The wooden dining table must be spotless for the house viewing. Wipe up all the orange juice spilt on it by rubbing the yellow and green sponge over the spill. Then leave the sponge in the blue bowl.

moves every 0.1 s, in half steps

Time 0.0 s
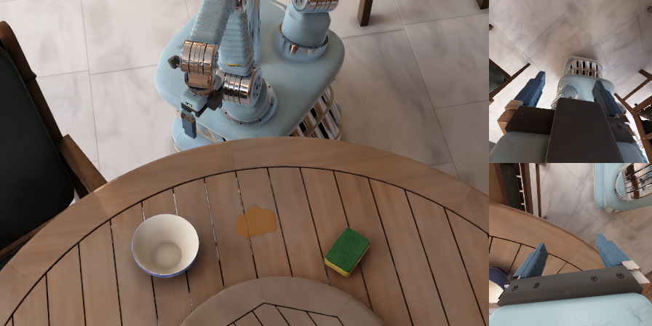C559 R477902519500600500556500583094e490871592 L629893620500600500444500417094e582876670

R500498502 L500498502
R510498497500496504500 L502498504
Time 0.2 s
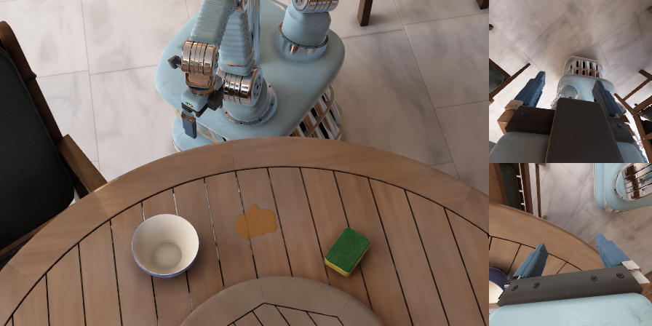C559 R477902519500600500556500583094e490871592 L629893620500600500444500417094e582876670

R522498484497488510500
R542498464496476520500 L496496498
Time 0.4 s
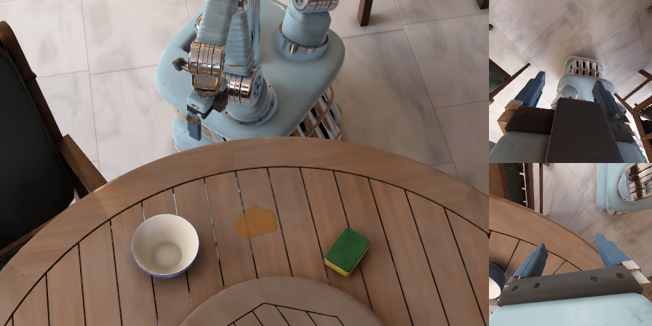C559 R480902517495600499552503586094e490871592 L629893620500600500444500417094e582876670

R566500449493464529500
R586500435492456535500
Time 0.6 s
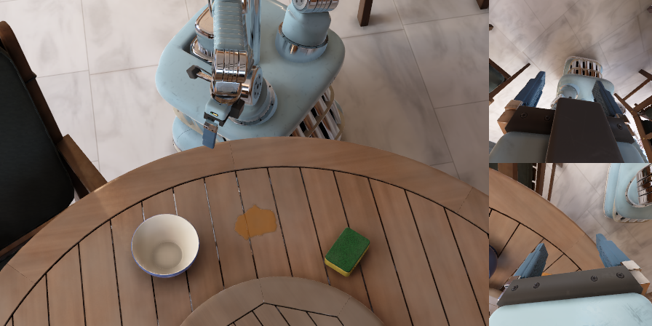C559 R488902511484599496538510592094e490871589 L629893620500600500444500417094e582876670

R592500432492454537500e506500444
R594500430492452539500e506504430
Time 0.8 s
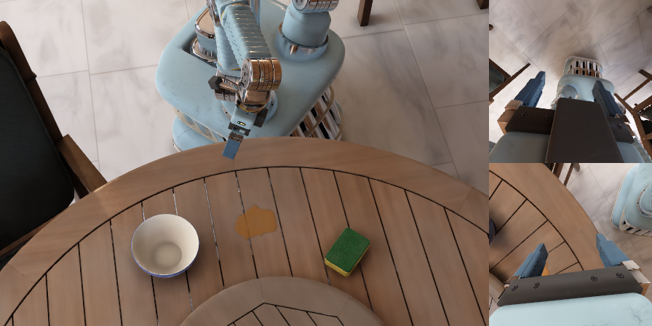C559 R495902505475596491526515595094e490871583 L629893620500600500444500417094e582876670

R594498430492452539500
R594498428492452539500
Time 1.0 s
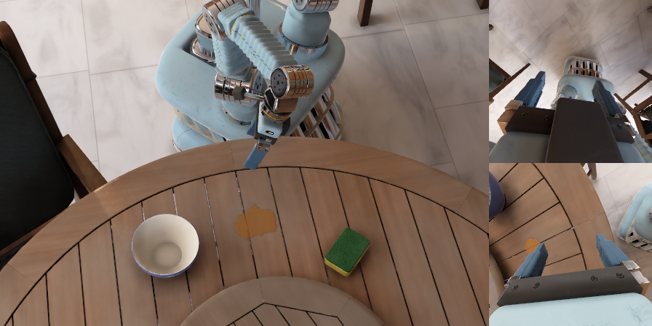C559 R507902496461590482502520598094e490872575 L629893620500600500444500417094e582876670

R590498429492452539500
R581498436490454535500e486554352
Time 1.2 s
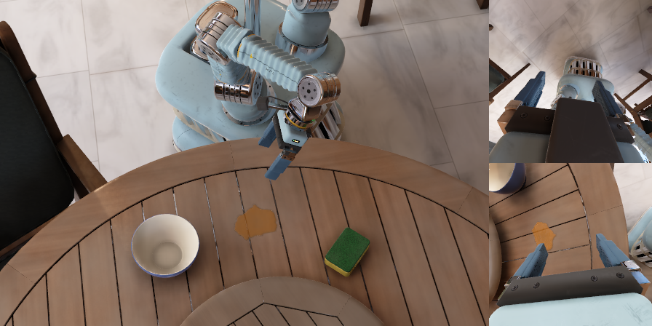C559 R516902489453584473483522596094e487876560 L629893620500600500444500417094e582876670

R568498447491464527500e515542399
R559496458493470523500e538524444
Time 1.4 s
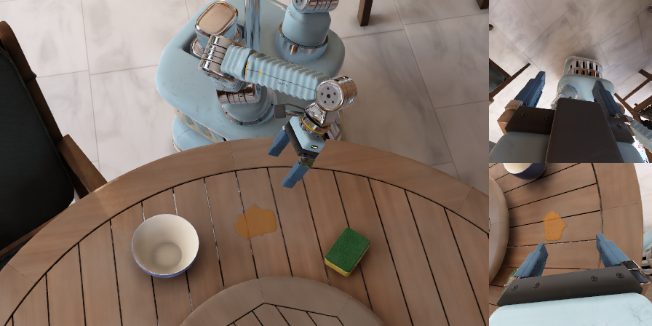C559 R522902484449579465470522593094e488881548 L629893620500600500444500417094e582876670

R554496462493472523500e544516465
R561496456493468527500e550520465
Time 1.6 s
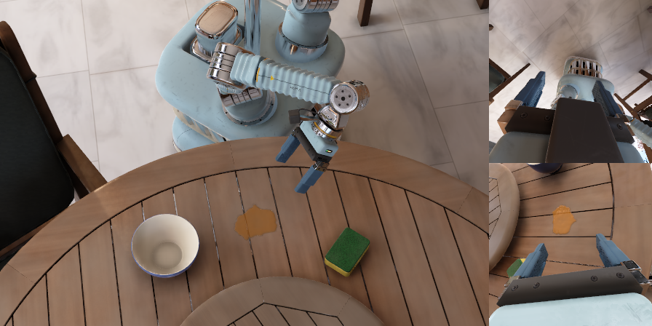C559 R528902479447574458459521589094e493882544 L629893620500600500444500417094e582876670

R577498444492460533500e564524463
R590500435492456535500e576526468
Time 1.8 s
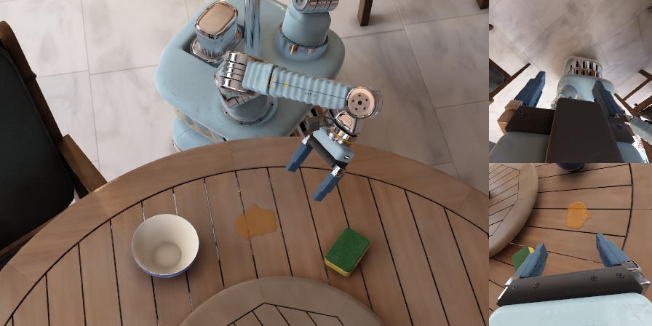C559 R536902473445566449444516581094e499885540 L629893620500600500444500417094e582876670

R592504436492458533500e577522480
R587506441493464529500e570522483
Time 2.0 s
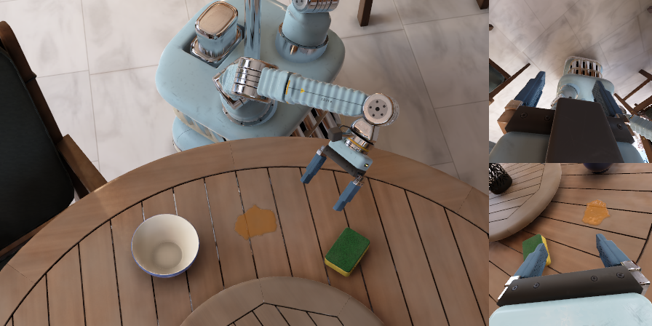C559 R543903468446561442434512574094e507887538 L629893620500600500444500417094e582876670

R580510444493468525500e564528481
R576516448494472521500e559534478
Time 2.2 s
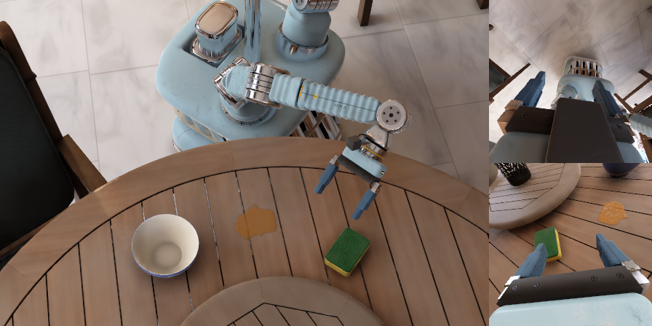C559 R554904461448553433424506565094e513890536 L629893620500600500444500417094e582876670

R572520451494478519500
R559518460495484513500
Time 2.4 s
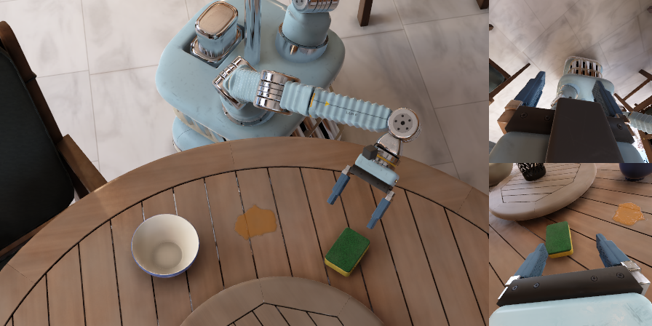C559 R559906457449550430420503560094e520894534 L629893620500600500444500417094e582876670

R541514470497488510500
R522506482497492506500 L498498502
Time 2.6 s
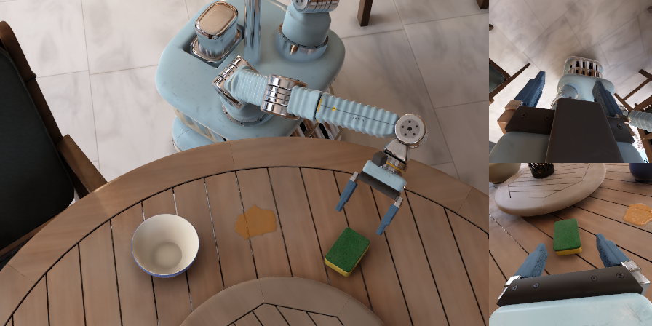C559 R564908454450547427418500557094e524897533 L629893620500600500444500417094e582876670

hold
R500498500500498500500
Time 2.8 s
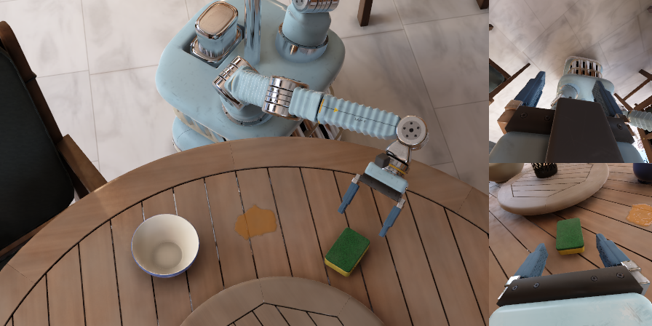C559 R566908453451546426417500555094e525897532 L629893620500600500444500417094e582876670

hold
hold
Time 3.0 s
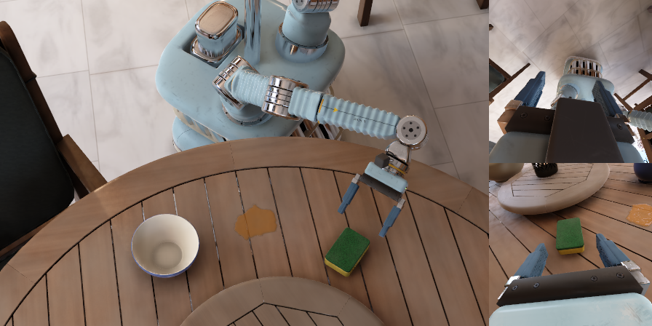C559 R566909453451546426417500555094e525897532 L629893620500600500444500417094e582876670

hold
hold
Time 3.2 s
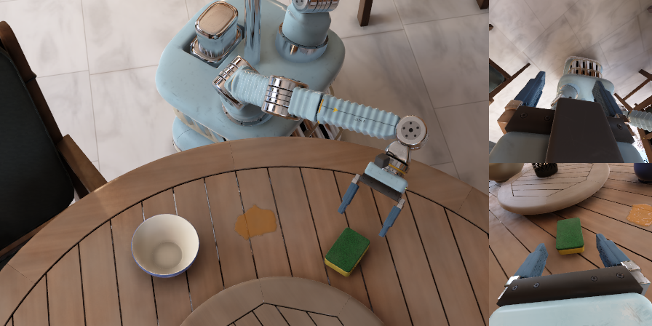C559 R566909453451546426417500555094e525897532 L629893620500600500444500417094e582876670

R498494502
R498492502
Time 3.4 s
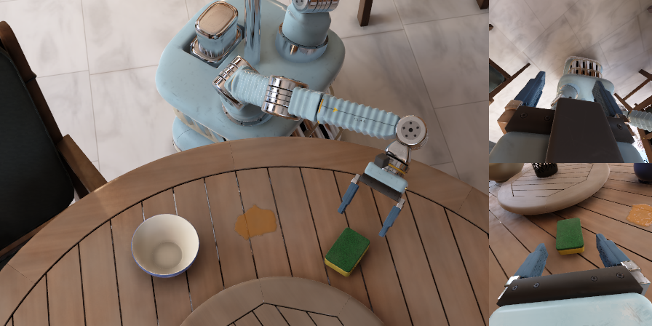C559 R565908453451546426417500555094e525897532 L629893620500600500444500417094e582876670

hold
R498496502
